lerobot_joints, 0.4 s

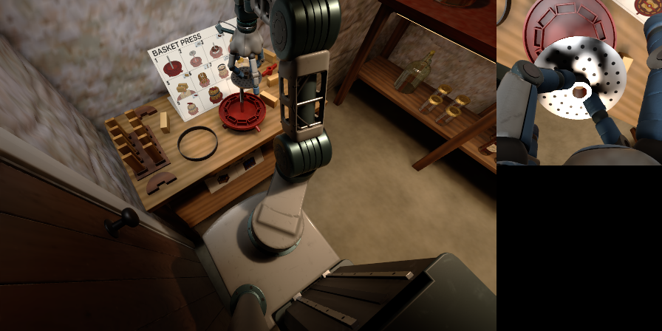R joints 52 -40 17 89 -1 72 90, 561 -209 231, 3 0 -100, -18 -98 0, 20, tips 0 -19 155, 97 0 156, 0 20 156, -97 0 156. Torso joints 584. Base. Camera -5 129 737, 40 -25 -88, -52 -85 0
{"j1.pos": 51.8, "j2.pos": -40.2, "j3.pos": 17.3, "j4.pos": 88.6, "j5.pos": -0.9, "j6.pos": 72.3, "j7.pos": 89.6, "grip.pos": 12, "thumb_x.pos": 0.0, "thumb_y.pos": -19.2, "thumb_z.pos": 155.4, "index_x.pos": 97.2, "index_y.pos": 0.0, "index_z.pos": 155.8, "middle_x.pos": 0.0, "middle_y.pos": 19.9, "middle_z.pos": 156.1, "ring_x.pos": -97.2, "ring_y.pos": 0.0, "ring_z.pos": 155.8, "t1.pos": 584.4, "forward.pos": 0.0, "left.pos": 0.0, "turn_left.pos": 0.0}

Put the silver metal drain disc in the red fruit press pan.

{"j1.pos": 50.1, "j2.pos": -41.5, "j3.pos": 18.1, "j4.pos": 89.8, "j5.pos": -0.2, "j6.pos": 71.9, "j7.pos": 88.0, "grip.pos": 3, "thumb_x.pos": 0.0, "thumb_y.pos": 3.5, "thumb_z.pos": 141.8, "index_x.pos": 97.4, "index_y.pos": 0.0, "index_z.pos": 155.8, "middle_x.pos": 0.0, "middle_y.pos": -14.9, "middle_z.pos": 131.2, "ring_x.pos": -97.5, "ring_y.pos": 0.0, "ring_z.pos": 155.8, "t1.pos": 584.6, "forward.pos": 0.0, "left.pos": 0.0, "turn_left.pos": 0.0}
